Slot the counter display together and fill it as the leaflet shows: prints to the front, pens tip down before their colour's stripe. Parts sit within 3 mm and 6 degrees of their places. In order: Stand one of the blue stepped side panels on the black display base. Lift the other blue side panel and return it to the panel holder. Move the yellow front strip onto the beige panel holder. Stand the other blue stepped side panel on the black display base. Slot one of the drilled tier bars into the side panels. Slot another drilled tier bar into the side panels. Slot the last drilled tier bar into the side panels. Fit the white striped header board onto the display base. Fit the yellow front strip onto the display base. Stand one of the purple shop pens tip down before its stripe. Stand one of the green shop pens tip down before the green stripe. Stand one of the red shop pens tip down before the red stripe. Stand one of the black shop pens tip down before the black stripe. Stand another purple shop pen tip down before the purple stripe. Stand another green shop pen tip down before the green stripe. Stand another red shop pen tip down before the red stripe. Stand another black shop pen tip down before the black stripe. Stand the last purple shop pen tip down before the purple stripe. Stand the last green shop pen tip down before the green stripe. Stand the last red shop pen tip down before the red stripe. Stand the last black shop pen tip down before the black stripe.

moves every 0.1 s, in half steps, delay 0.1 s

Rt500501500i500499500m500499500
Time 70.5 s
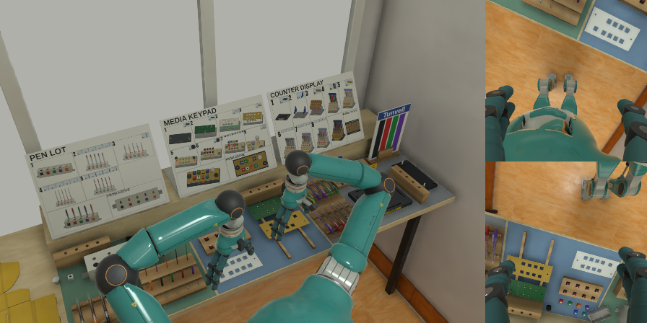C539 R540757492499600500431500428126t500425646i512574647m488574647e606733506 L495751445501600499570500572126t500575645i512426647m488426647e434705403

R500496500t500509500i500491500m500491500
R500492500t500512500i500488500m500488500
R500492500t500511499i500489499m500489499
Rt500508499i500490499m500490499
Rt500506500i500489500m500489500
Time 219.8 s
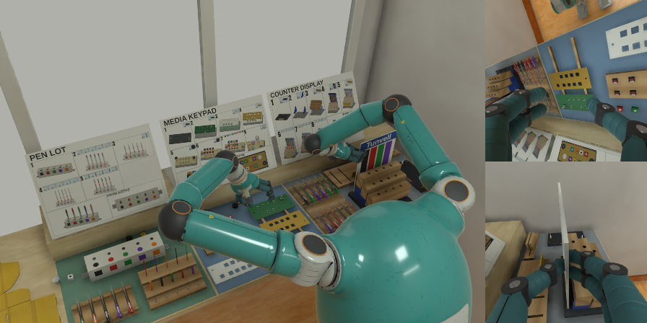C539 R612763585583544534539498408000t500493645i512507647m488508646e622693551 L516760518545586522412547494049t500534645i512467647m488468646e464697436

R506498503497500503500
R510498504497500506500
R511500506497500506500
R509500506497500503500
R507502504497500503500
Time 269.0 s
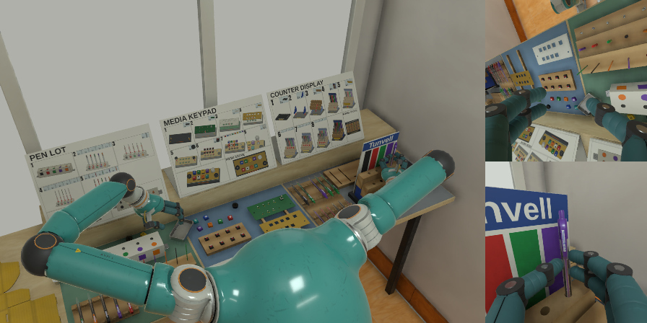C539 R647774594522499597597501478005t500488645i512511646m488511646e642709502 L447760493545586523412547493049t500534645i512467647m488468646e395697411

R507500499
R511500497
R508502497
R501504499
R496506501
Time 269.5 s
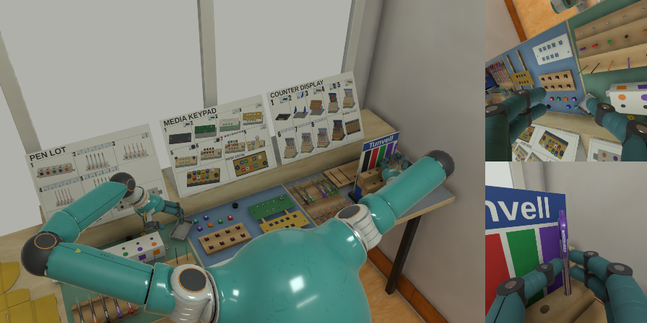C539 R648774594522499597597501478005t500488645i512511646m488511646e642709502 L447760493545586523412547493049t500534645i512467647m488468646e395697411

R494508503
R496510501
R500508500
R500504500
hold
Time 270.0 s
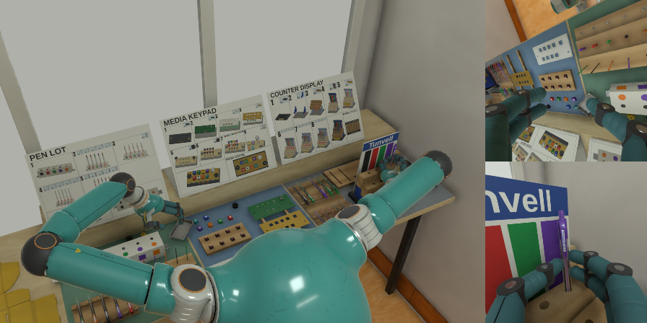C539 R647776594522499597597501478005t500488645i512511646m488511646e641711503 L447760493545586523412547493049t500534645i512467647m488468646e395697411

hold
Rt500505498i500496499m500497499
Rt500499500i500499500m500499500
Rt500498500i500501500m500501500
Rt500497500i500503500m500503500
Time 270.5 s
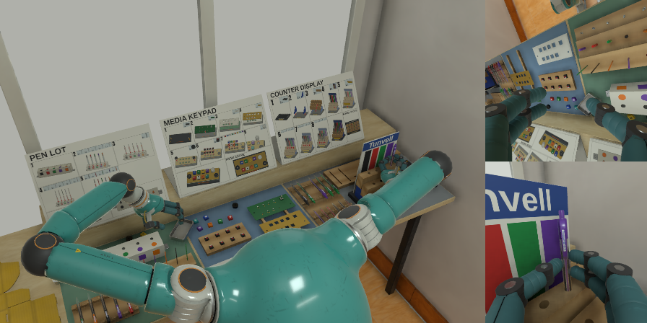C539 R647777594522499597597501478008t500487645i512511647m488512646e641711503 L447760493545586523412547493049t500534645i512467647m488468646e395697411

hold
hold
Rt500499500
Ri500501500
R499500487i500501500
R493500465
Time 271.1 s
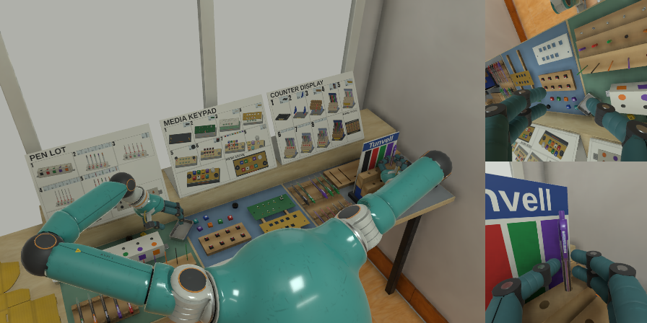C539 R647777594522499597597501478013t500484645i512514647m488515646e641711503 L447760493545586523412547493049t500534645i512467647m488468646e395697411

R484500451499500504500
R476498451497498511500
R466494458490498530500
R455490466480500554500
R446486475473502569500
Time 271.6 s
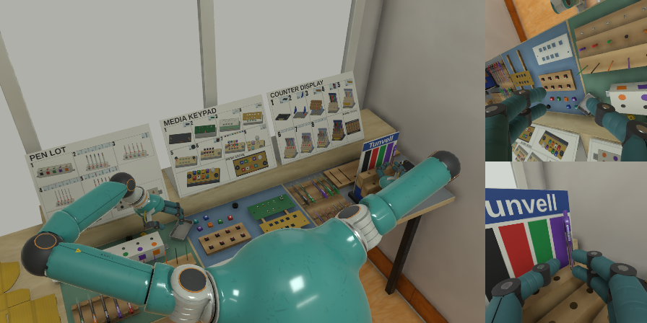C539 R642776583521506598597512478013t500484645i512515647m488515646e645706496 L447760493545586523412547493049t500534645i512467647m488468646e395697411

R440488478469506574500
R439490482469510574500e517474441
R438494486469516571500e512486456
R438498492466520568500e504490476
R438502495465524564500e499494496
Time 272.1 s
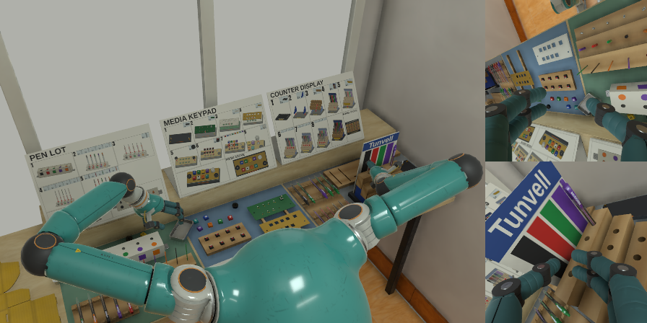C539 R625774577512544589568562460013t500484645i512515647m488515646e650696480 L447760493545586523412547493049t500534645i512467647m488468646e395697411

R438504497465530561500e496498510
R438508500462534558500e492504525
R438516503459536555500
R434516507459542553500
R431522510458546548500
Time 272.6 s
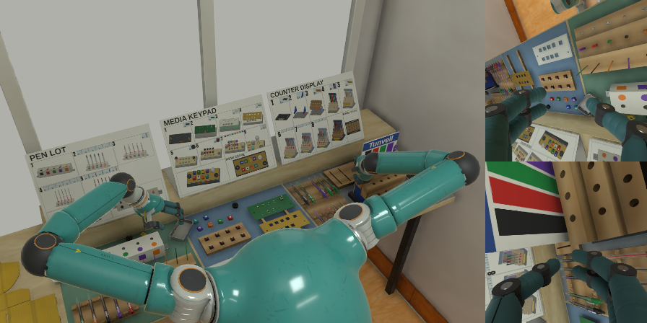C539 R607776576500575566512566426014t500484645i512515647m488515646e648697485 L447760493545586523412547493049t500534645i512467647m488468646e395697411

R431528513455548545500
R431534516452552540500
R427536520451554536500
R425542524451554530500
R427548526449554523500
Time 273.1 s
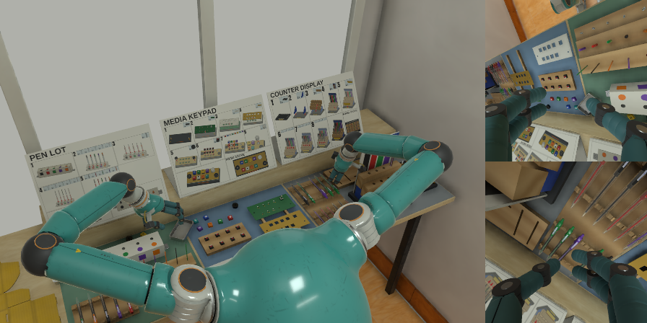C539 R588785579488594531452522415014t500484645i512515647m488515646e638703505 L447760493545587523412547493049t500534645i512467647m488468646e395697411

R431550527451554519500e416542582
R439546527458548512500
R449538523465538507500
R460532517472530503500
R473522513482522502500
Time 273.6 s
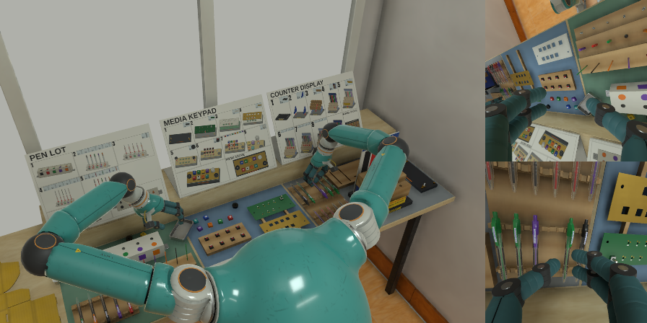C539 R569797585479598496418480446014t500484645i512515647m488515646e616715526 L446760493545587523412547493049t500534645i512467647m488468646e395697411

R487510507492510500500
hold
hold
hold
R501520501
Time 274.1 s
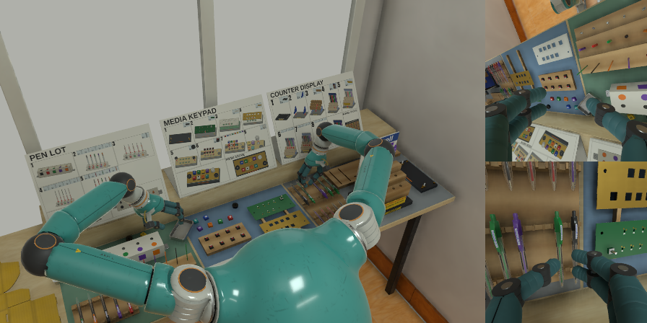C539 R566800587477597489414475456014t500484645i512515647m488515646e609719529 L447760493545586523412547493049t500534645i512467647m488468646e395697411

R501540499
R501544499
R500540500
R500534500
R500528500
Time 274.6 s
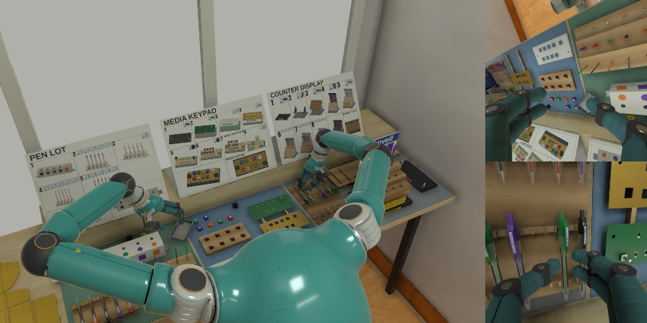C539 R566809587477597489414475456014t500484645i512515647m488515646e608724530 L447760493545586523412547493049t500534645i512467647m488468646e395697411

R500514500
hold
R500500500
hold
Rt500504500i500495500m500496500
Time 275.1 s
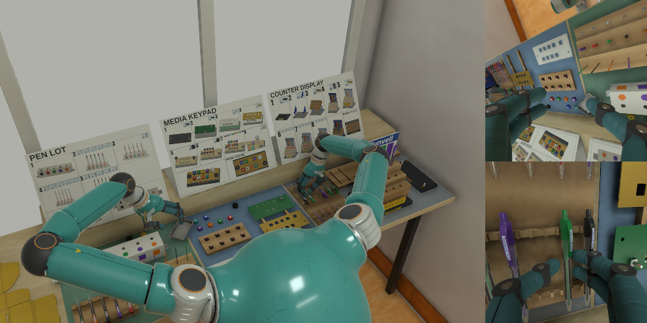C539 R566812586477597489414475456014t500484645i512515647m488515646e607727530 L447760493545586523412547493049t500534645i512467647m488468646e395697411

Rt500505500m500495500
Rt500505500i500495500
Rt500499500i500499500m500498500
Rt500504498i500496498m500497498
Rt500508496i500494497m500495497
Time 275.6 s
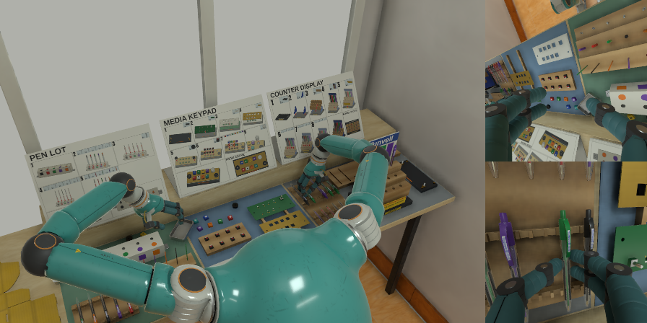C539 R566813586477597489414475456008t500487646i512512647m488512647e607727530 L447760493545586523412547493049t500534645i512467647m488468646e395697411

R500498500t500511495i500492496m500493497
R500482500t500510496i500493497m500494498e501484499
R504462499501498501500e513470496
R517448489508490500500e541456481
R532444473518480498500e568444466
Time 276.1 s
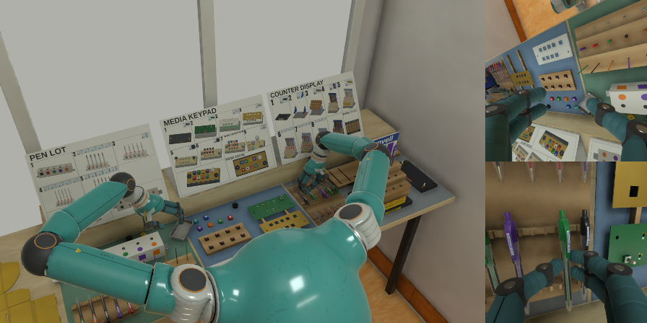C539 R566808587477597489414475455005t500488645i512511646m488511646e608723530 L447760493545586523412547493049t500534645i512467647m488468646e395697411

R554432463531468497500
R570432452538458493500
R578434453544450487500
R578436461548446483500
R575442473548446477500
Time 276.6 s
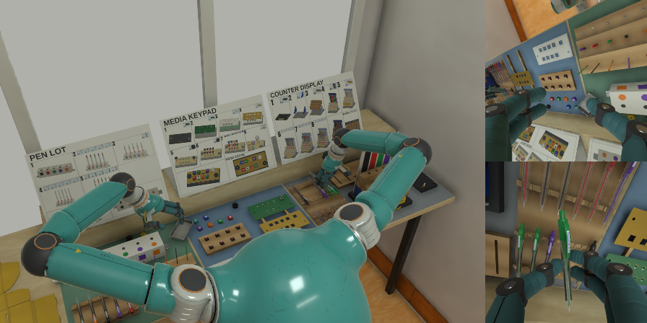C539 R582791577483598514433499425005t500488645i512511646m488511646e632706512 L447760493545586523412547493049t500534645i512467647m488468646e395697411

R573450480547446473500
R571456485545448466500
R568460491544450462500
R565464497542454457500
R562468500541456453500
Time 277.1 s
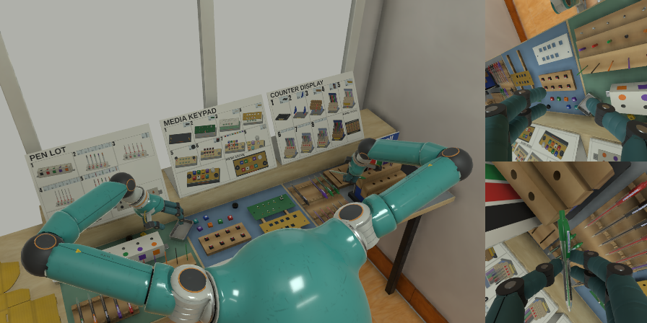C539 R603776573493586551484550415005t500488645i512511646m488511646e647697487 L447760493545586523412547493049t500534645i512467647m488468646e394697411

R557472503539458449500e515492450
R557474505539462446500
R554474508538466442500
R550480507535470439500
R545480511535474436500
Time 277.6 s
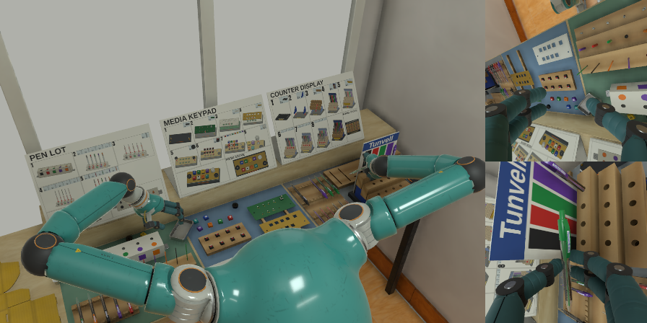C539 R619768574505561579544570444005t500488645i512511646m488511646e651694474 L447760493545586523412547493049t500534645i512467647m488468646e395697411

R544482512535478433500e503512503
R538482513532482431500e501514516
R534484514531486429500e496512533
R533490515529492428500e489514551
R531496520528498429500
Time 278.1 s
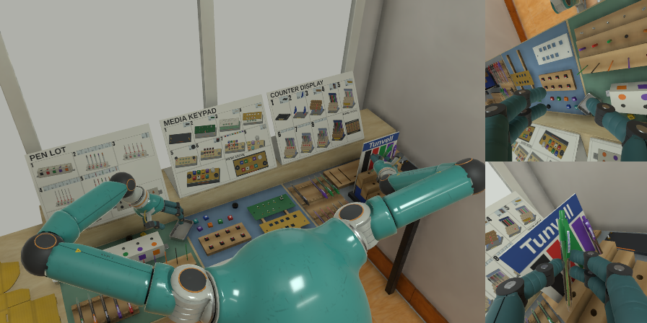C539 R631762578516525595589538475005t500488645i512511646m488511646e651696476 L447760493545586523412547493049t500534645i512467647m488468646e395697411

R527500530522500446500
R523506537514502466500
R519514541507502482500
R514516542
R506510528
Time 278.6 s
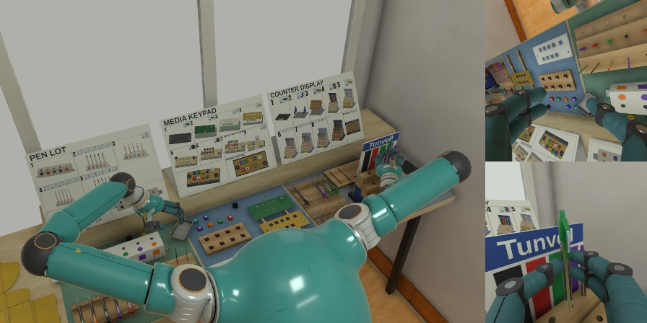C539 R638763586521500598598500479005t500488645i512511646m488511646e646702492 L447760493545587523412547493049t500534645i512467647m488468646e395697411

R501504510
hold
hold
Rt500508497m500493497
R500504500501500501500
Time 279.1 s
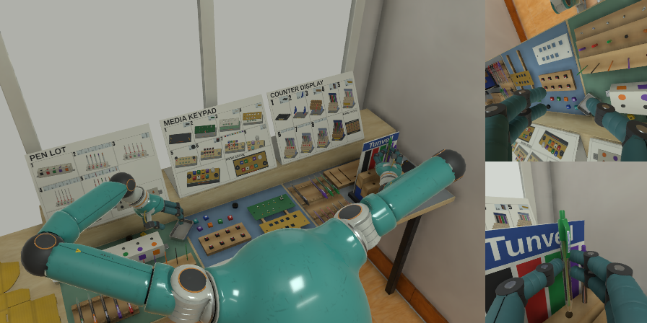C539 R639765590522500598598500478005t500488645i512511646m488511646e645703494 L447760493545586523412547493049t500534645i512467647m488468646e395697411

R501510501504500504500
R501512501504500504500
R501510501
R500510500
R500512500
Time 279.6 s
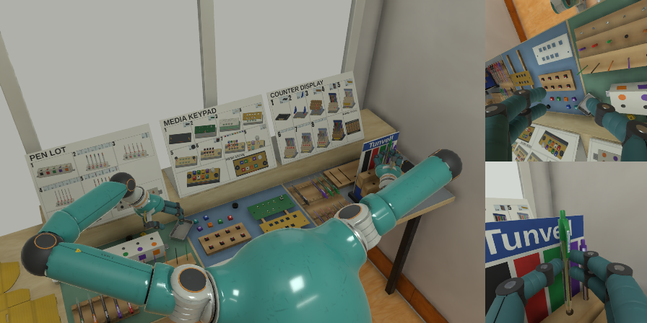C539 R640767590522498598598503478005t500488645i512511646m488511646e644705497 L447760493545586523412547493049t500534645i512467647m488468646e395697411

R500512500
R501510501
R500510503
R500512503
R500512503
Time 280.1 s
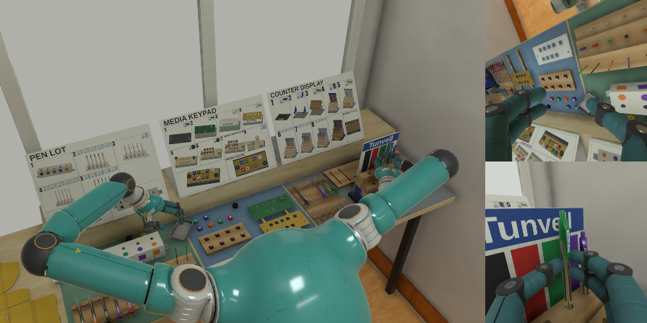C539 R640770591522498598598503478005t500488645i512511646m488511646e643706499 L447760493545586523412547493049t500534645i512467647m488468646e395697411

R501510504
R501510501
R499506496
R497504492
R497502492
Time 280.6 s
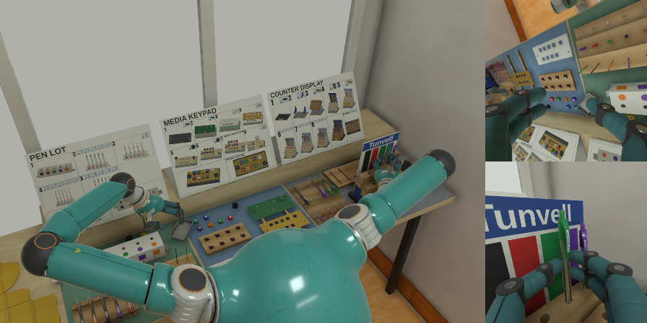C539 R640773591522498598598503478005t500488645i512511646m488511646e642708501 L447760493545586523412547493049t500534645i512467647m488468646e395697411

R499502496
R501502504
R503504508
R501504507
R499504499
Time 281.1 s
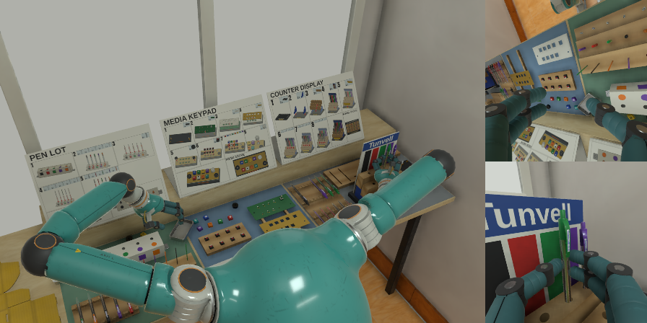C539 R640773591522498598598503478005t500488645i512511646m488511646e642708501 L446760493545586523412547493049t500534645i512467647m488468646e395697411

R497504492
R497504492
R499506499
R500500500500500500500
R500504500
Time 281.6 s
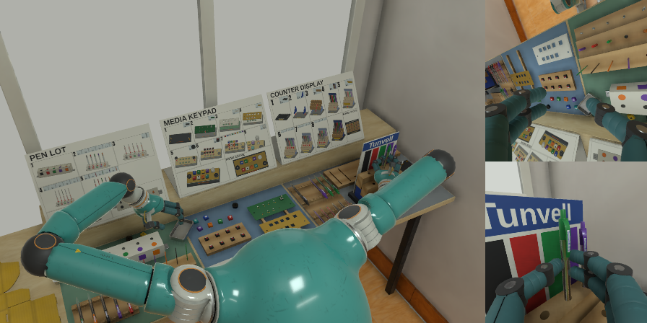C539 R639773590522497598598503478005t500488645i512511646m488511646e642708501 L446760493545586523412547493049t500534645i512467647m488468646e395697411

hold
hold
hold
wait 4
R496506501
R492506503
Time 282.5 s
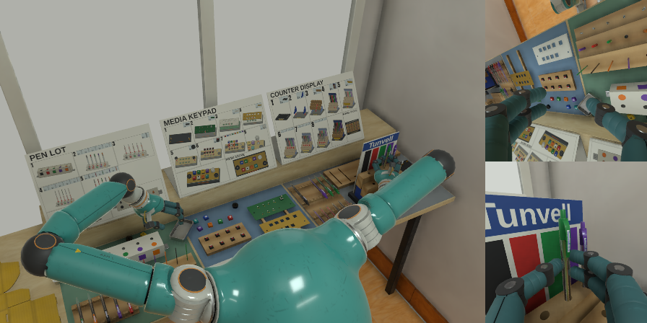C539 R640773590522497597598503478005t500488645i512511646m488511646e642708501 L446760493545586523412547493049t500534645i512467647m488468646e395697411

R494506500
R501506496
R507508493
R507508496
R503508503
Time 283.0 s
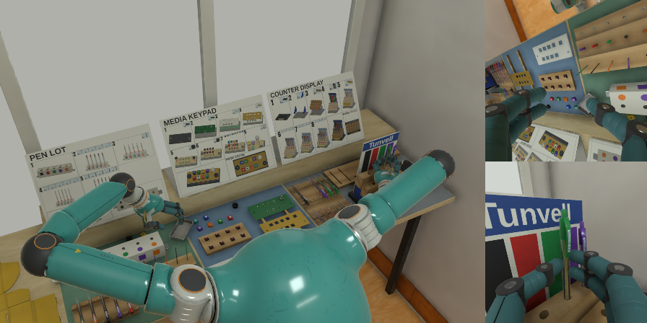C539 R640773589522497597598503478005t500488645i512511646m488511646e642709501 L446760493545586523412547493049t500534645i512467647m488468646e395697411

R497510508
R494510509
R494510500
R497506492
R497506489
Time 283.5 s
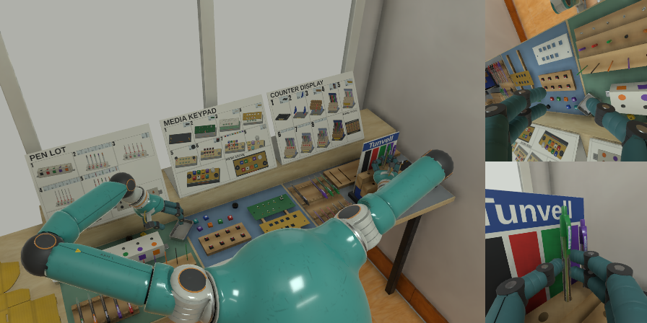C539 R639774590522497597598503478005t500489645i512511646m488510646e642709502 L446760493545586523412547493049t500534645i512467647m488468646e395697411

R500508494
R504508501
R509508506
R504508504t500509496m500495499
R497504503
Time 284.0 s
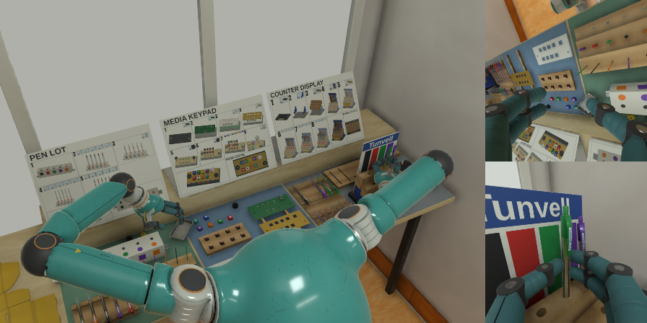C539 R640775590522498598598503478004t500489645i512510646m488510646e642709502 L446760493545586523412547493049t500534645i512467647m488468646e395697411

R492500500
R490502499
R499504499
R504508499t500507497m500493497
R504508499
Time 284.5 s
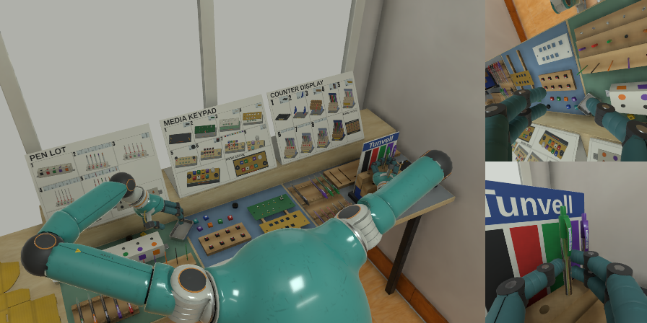C539 R639776590522498598598503478004t500490644i512510646m488511647e641710503 L446760493545586523412547493049t500534645i512467647m488468646e395697411

R501510499
hold
hold
hold
Rt500504499i500497499m500497499
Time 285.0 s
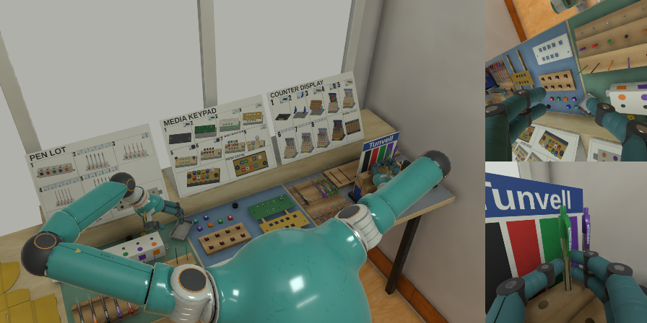C539 R639777590522498598598503478004t500489644i512510646m488511646e641711504 L446760493545586523412547493049t500534645i512467647m488468646e395697411

Rt500501500i500499500m500500501
Rt500499500i500502500m500502500
Rt500497500i500503500m500503500
Rt500498499m500502499
hold
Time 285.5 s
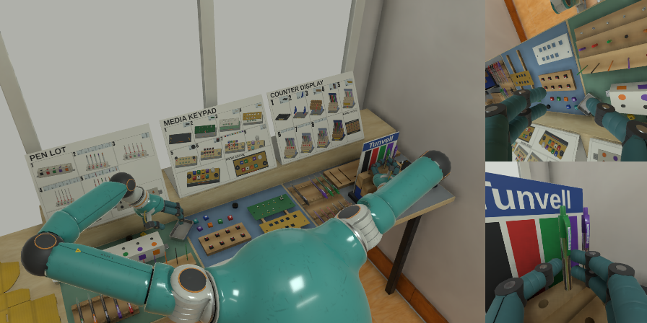C539 R639777590522498598598503478009t500487645i512513646m488513647e641711504 L447760493545586523412547493049t500534645i512467647m488468646e395697411

Rm500501500
Rt500499500i500501500m500501500
R497500489t500498501
R491502466i500501500m500501500
R487502451497500506500
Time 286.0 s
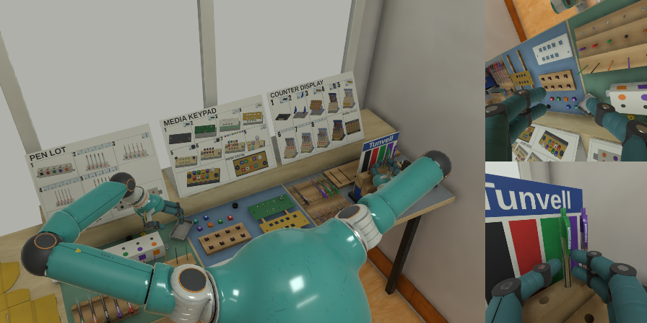C539 R639777588522498598598503478012t500485645i512514646m488515646e641711503 L447760493545586523412547493049t500534645i512467647m488468646e395697411

R484500451494500517500
R480500461487500535500t500499500
R477502472478504560500
R476500479474510572500
R476500482472514574500
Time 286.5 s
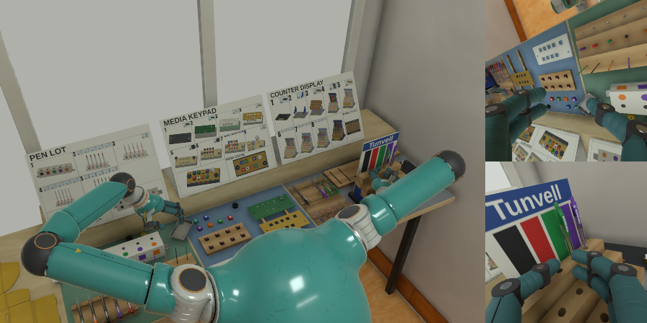C539 R634778577522518596591533473014t500484645i512515646m488515646e645704494 L447760493545586523412547493049t500534645i512467647m488468646e395697411

R474500483471518572500
R472502483469524571500e515480448
R469504480469530568500
R467506479468536567500
R466508478466540562500
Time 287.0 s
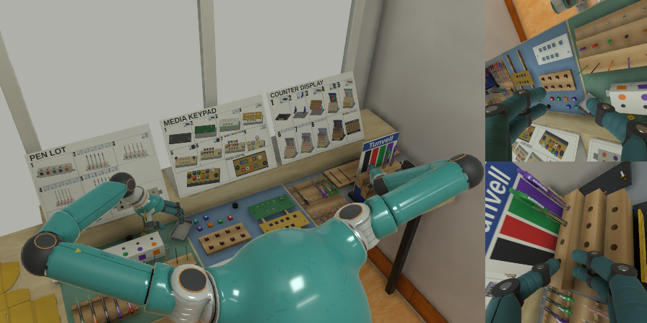C539 R625779571516557581544569442014t500484645i512515646m488515646e650696480 L447760493545586523412547493049t500534645i512467647m488468646e395697411

R463510478465544558500
R459516476465548555500
R456520473463552551500
R453524473461556545500
R449528472459560541500
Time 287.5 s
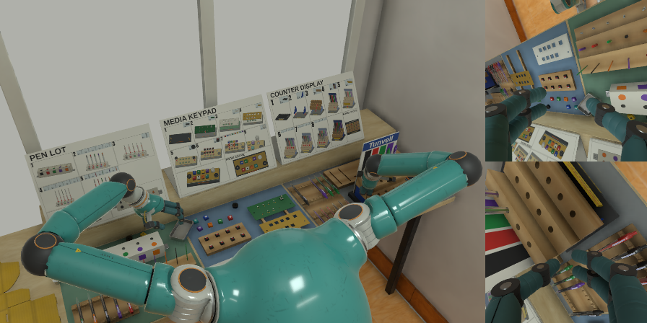C539 R614784564508586551476551417014t500484645i512515646m488515646e649695482 L447760493545587523412547493049t500534645i512467647m488468646e395697411

R443536472461562534500
R438544469459562530500
R438546469462558524500
R448544473466552517500
R457538478470544510500
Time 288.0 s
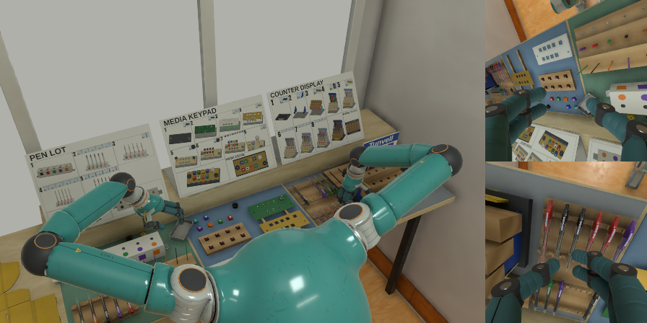C539 R598795555499599513423507436014t500484645i512515646m488515646e643701496 L447760493545587523412547493049t500534645i512467647m488468646e395697411

R466530483476534507500
R476520490484522504500
R490510496
R499502499
hold
